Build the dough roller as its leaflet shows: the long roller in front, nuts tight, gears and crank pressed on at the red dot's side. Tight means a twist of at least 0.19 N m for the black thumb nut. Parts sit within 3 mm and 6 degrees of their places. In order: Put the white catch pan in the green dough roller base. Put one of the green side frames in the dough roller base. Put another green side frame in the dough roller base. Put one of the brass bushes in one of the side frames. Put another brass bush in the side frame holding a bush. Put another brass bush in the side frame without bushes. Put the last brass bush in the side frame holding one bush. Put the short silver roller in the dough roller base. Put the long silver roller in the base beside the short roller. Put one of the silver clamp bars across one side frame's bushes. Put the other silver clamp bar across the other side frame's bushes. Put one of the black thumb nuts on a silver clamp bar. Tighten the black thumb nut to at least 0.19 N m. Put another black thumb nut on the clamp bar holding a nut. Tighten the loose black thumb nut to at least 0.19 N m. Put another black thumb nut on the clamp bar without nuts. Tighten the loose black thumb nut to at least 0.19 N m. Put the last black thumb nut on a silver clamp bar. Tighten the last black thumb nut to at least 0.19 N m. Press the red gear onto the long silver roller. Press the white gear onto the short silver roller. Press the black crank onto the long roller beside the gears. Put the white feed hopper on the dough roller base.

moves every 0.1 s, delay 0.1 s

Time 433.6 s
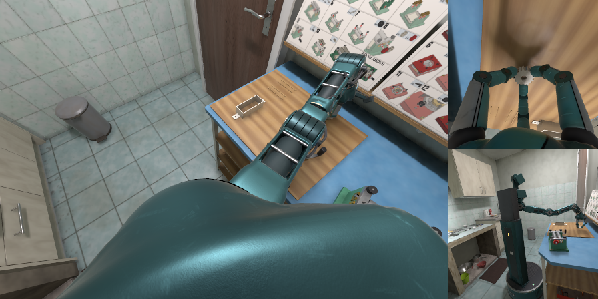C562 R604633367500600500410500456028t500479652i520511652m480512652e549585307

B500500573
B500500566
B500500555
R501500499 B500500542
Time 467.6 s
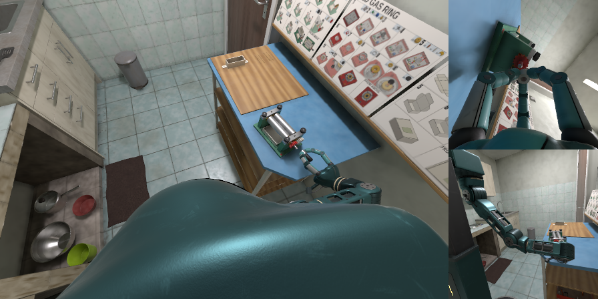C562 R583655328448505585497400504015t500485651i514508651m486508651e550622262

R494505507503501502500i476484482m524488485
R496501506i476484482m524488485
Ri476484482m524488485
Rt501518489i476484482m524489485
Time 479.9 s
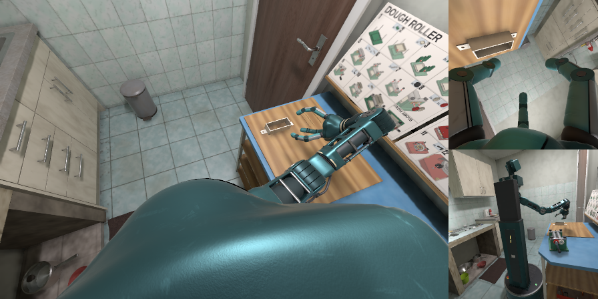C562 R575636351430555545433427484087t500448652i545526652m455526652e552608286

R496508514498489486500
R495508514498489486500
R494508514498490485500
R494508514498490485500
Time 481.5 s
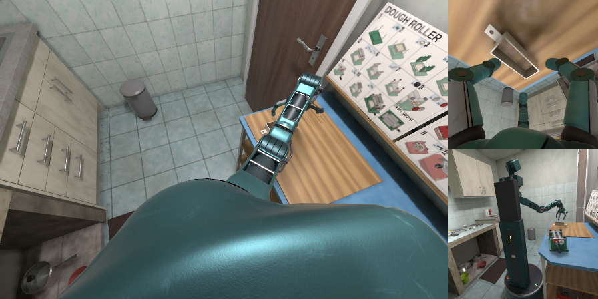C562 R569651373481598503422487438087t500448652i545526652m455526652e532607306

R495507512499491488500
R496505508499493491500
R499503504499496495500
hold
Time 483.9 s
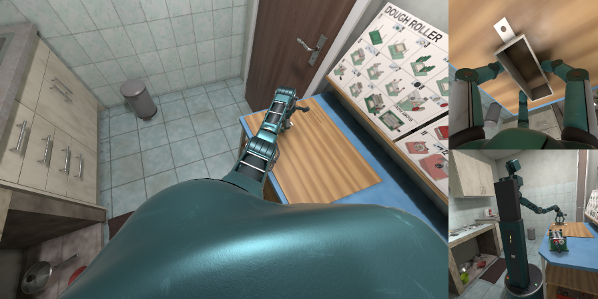C562 R567667379500600500433500425068t500459652i537522652m463521653e525611307

Rt500505499i490494498m508496498
Rt500508498i488493497m510494497
Rt500507499m509495498
Rt500508499i487492497m510494498
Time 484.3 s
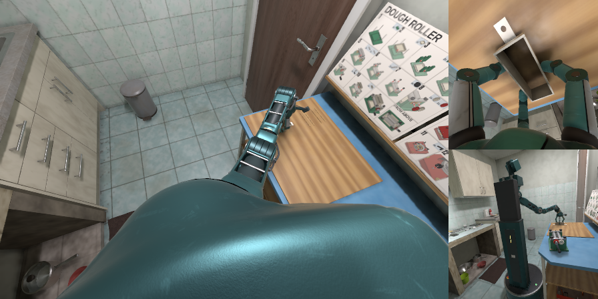C562 R567667379500600500433500425065t500460652i537521652m466520652e525611307

hold
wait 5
R500494500
R501487498
R504479490501502500500
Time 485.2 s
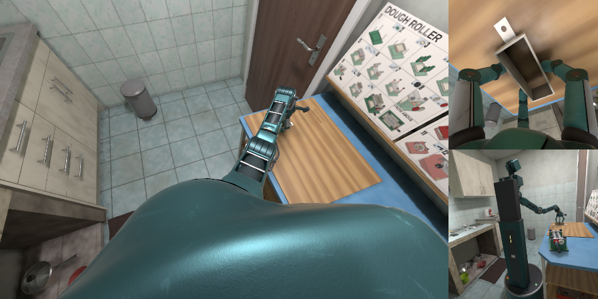C562 R567666379500600500433500425062t500462652i537522652m468519652e525611307

R507477479500505500500
R510480468500509500500
R513485461500511500500
R514490460499511501500
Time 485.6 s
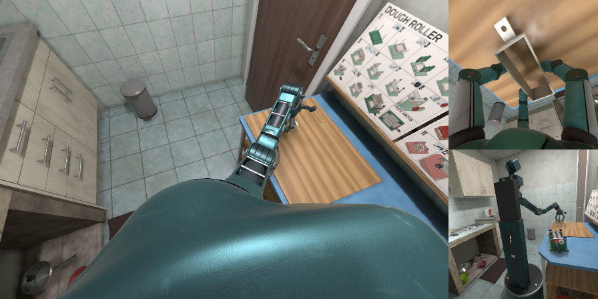C562 R569658371500600501429501430062t500462652i537522652m468519652e525616302

R512492464499510501500
R511493468499509500500
R511493468499509500500
R512492466499509500500
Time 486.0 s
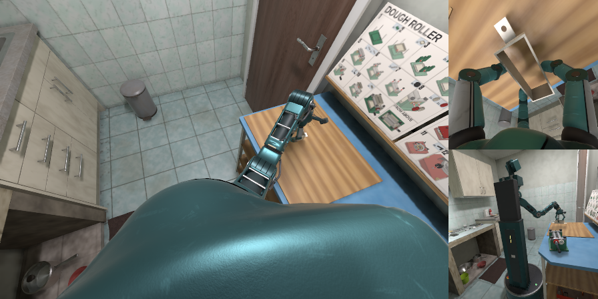C562 R574654356500600501419501441062t500462652i537522652m468519652e526622295

R512491464500510500500
R512491465500510500500
R512492466499509500500
R512492468499509500500
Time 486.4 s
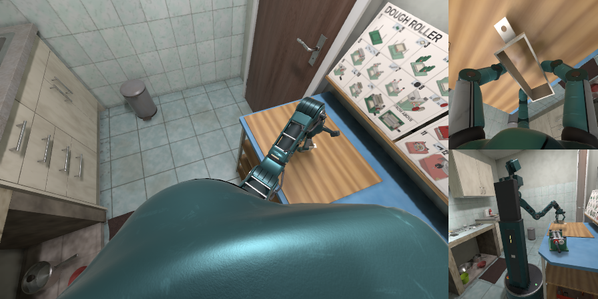C562 R579651342500600501412501453062t500462652i537522652m468519652e528626288

R511493468499509500500
R511492467500509500500
R511491465500510500500
R512491465499510501500
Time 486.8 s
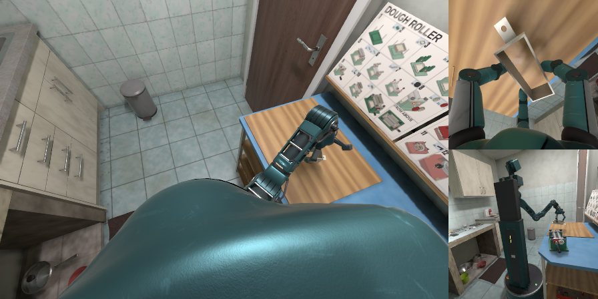C562 R584648328500600501407501464062t500462652i537522652m468519652e529628283

R512492465499509501500
R512492467499509500500
R511493469500509500500
R511492468500509500500
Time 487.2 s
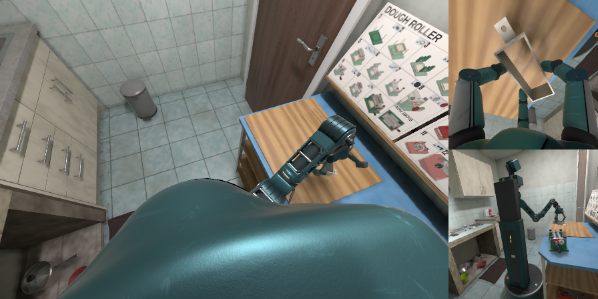C562 R588644314500600501403500478062t500462652i537522652m468519652e532629278

R511492466499509500500
R512491464499510500500
R512491465500510500500
R511491467500509500500
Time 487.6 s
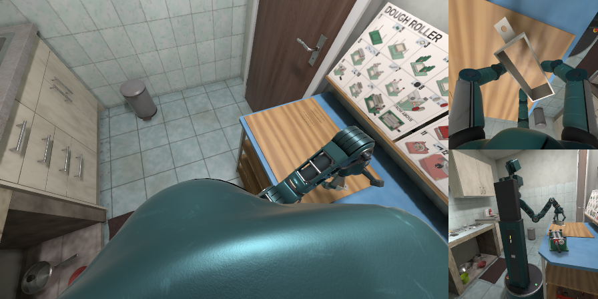C562 R593641300500600500400500491062t500462652i537522652m468519652e536629273

R511492468499509500500
R513491462499511500500
R516490454500513500500
R517490448500514500500
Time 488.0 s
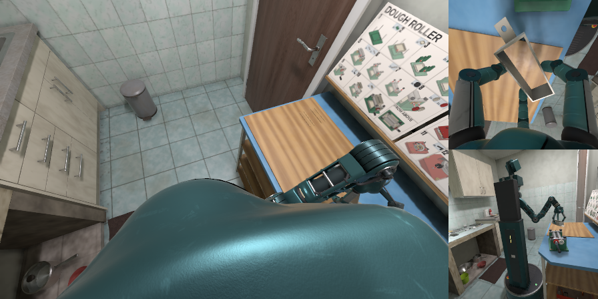C562 R598637286500600500400500505062t500462652i537522652m468519652e540628267

R518491447499514500500
R516494454499512500500
R513498461500511500500
R512501465500510500500
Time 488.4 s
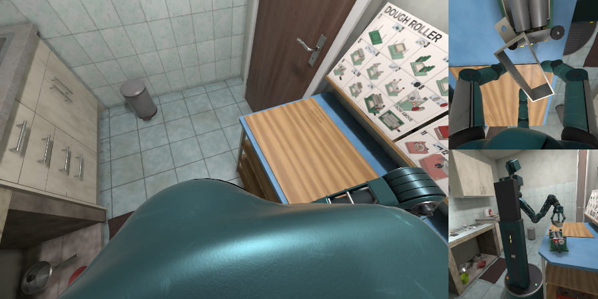C562 R605634265500600500403500524062t500462652i537522652m468519652e546626259

R512502464499510500500
R512503464499510500500
R512503465500510500500
R513504463500510500500
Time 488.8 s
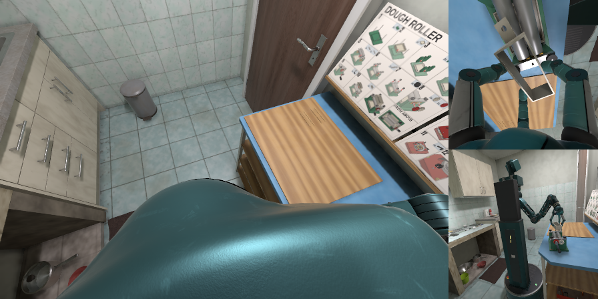C562 R610635250500600500407499538062t500462652i537522652m468519652e549625252

R513505461499510499500
R509509472499508499500
R504512487
R500509498
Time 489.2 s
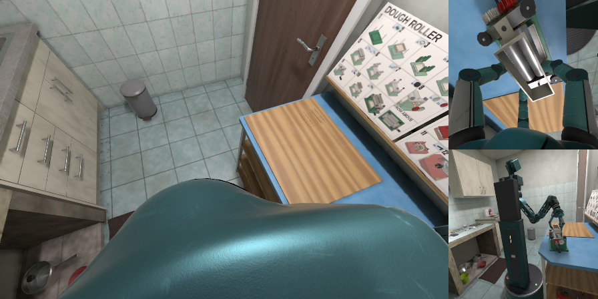C562 R615637236500600500413500550062t500462652i537522652m468519652e550624245

hold
R500500501
hold
hold
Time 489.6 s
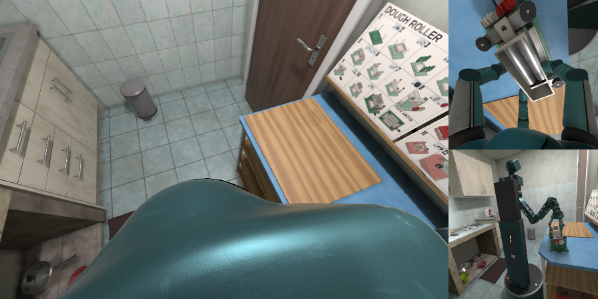C562 R615640235500600500414500551062t500462652i537522652m468519652e549625245

hold
hold
R501501501499500501500
R503502502499500502500
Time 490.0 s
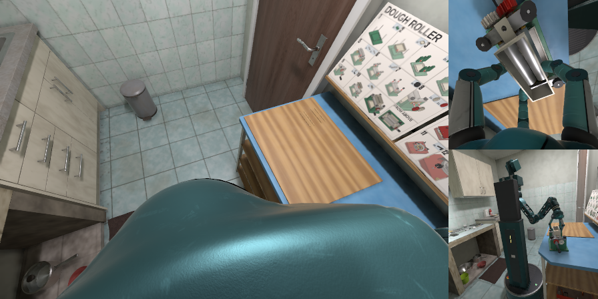C562 R615640235500600500414500551062t500462652i537522652m468519652e549625245

R503503502
R502504501
R500504500
R499503500
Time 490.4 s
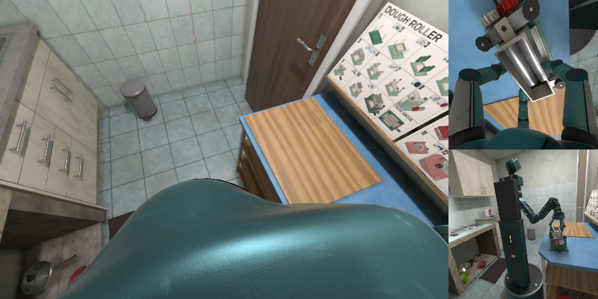C562 R616641236498600499414499551062t500462652i537522652m468519652e550624246

R499503500
R500503500
hold
R500501500
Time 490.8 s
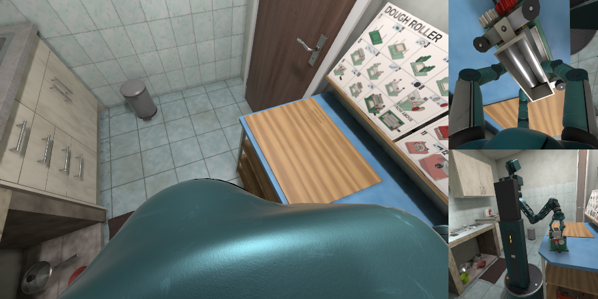C562 R616643236498600499414499551062t500462652i537522652m468519652e549625246

hold
hold
R500501500
R500503500
R500504500
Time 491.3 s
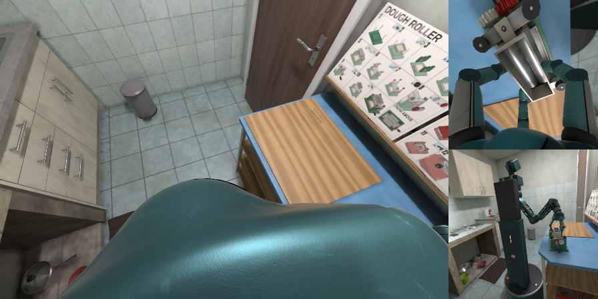C562 R616643236499600499414499551062t500462652i537522652m468519652e549625246

R500504500
hold
hold
hold
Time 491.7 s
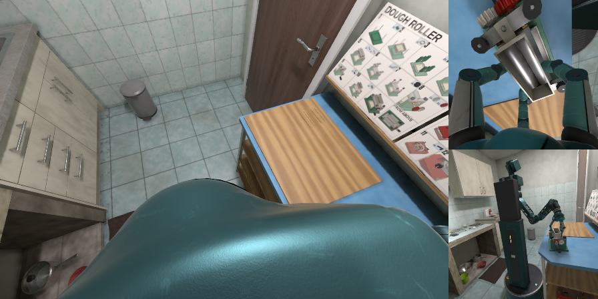C562 R616644236499600499414499551062t500462652i537522652m468519652e549625246

Rt500502499i491495498m503498499
Rt500494500i500500499m495503500
Rt500488501i505503500m489506501
Rt500488501i506504500m489506501
Rt500492500i506503500m491505500
Rt500497500i503502500m497502500
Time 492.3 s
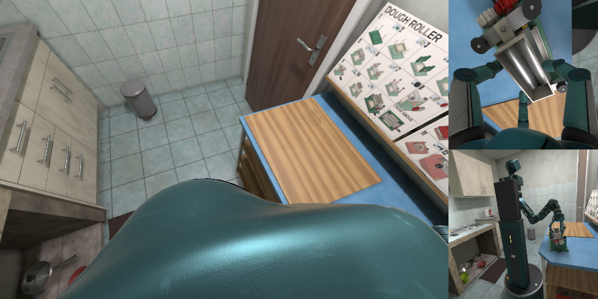C562 R616644236498600499414499551079t500452653i541524652m459524653e548625246

Ri501500500
R500499500t500501500
R500494500t500501500
R499488500t500497500i503502500m497501500
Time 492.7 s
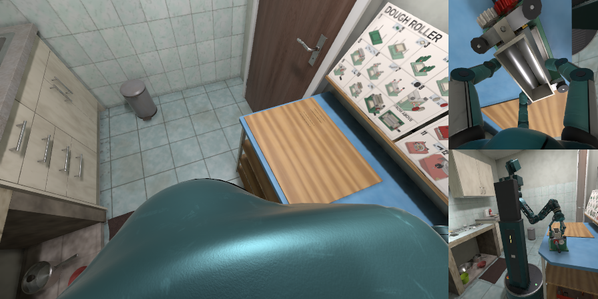C562 R616644236498600499414499551085t500449653i544525652m456525652e548625246

R498478499499500499500t500491500i507504500m493504500
R496472498t500488500i511506500m489506500
R492473496499500497500
R487478494498501496500
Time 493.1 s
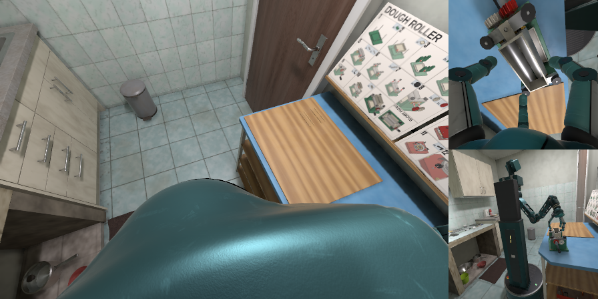C562 R615635236500600498414501551104t500439653i552530653m448530653e551623246

R485482492497501496500
R485482492497500496500
R485482492498500496500
R486482493498500496500
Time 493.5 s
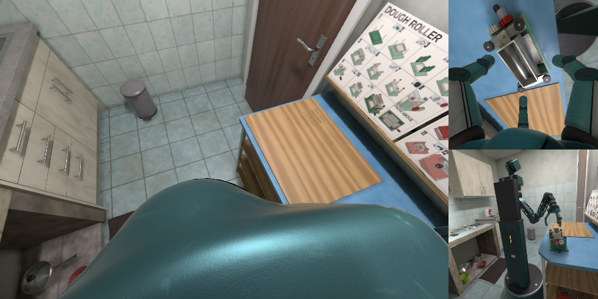C562 R609627232507600495414509551110t500437653i555532652m445532653e551624245

R488485494498501496500
R490488495498501497500
R494494497
hold
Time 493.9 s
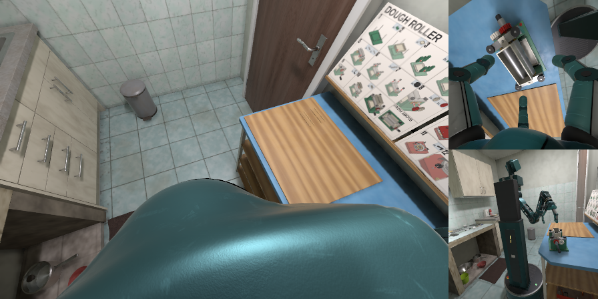C562 R605621230512599492415515551110t500437653i555532652m445532653e550624245

hold
hold
R500499500
hold
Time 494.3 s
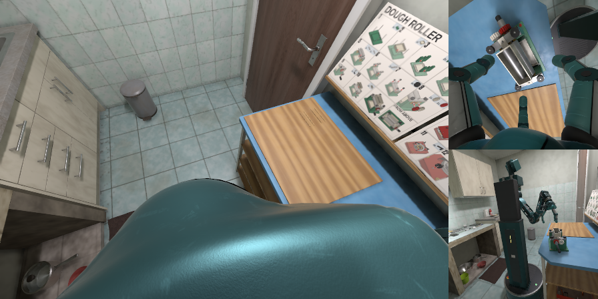C562 R605621230512599492415514551110t500437653i555532652m445532653e550624244

hold
hold
hold
hold
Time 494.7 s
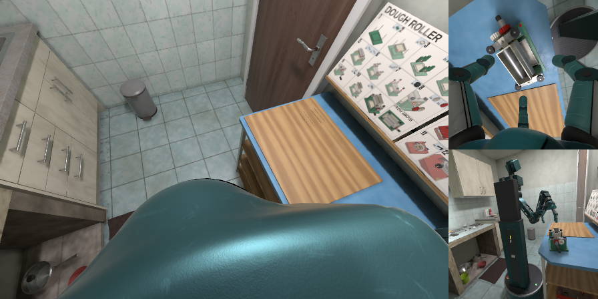C562 R605621230512599492415514551110t500437653i555532652m445532653e550624244

hold
hold
hold
hold
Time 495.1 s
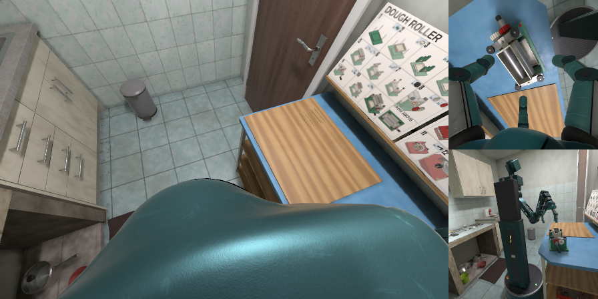C562 R605621230512599492415514551110t500437653i555532652m445532653e550624244

done
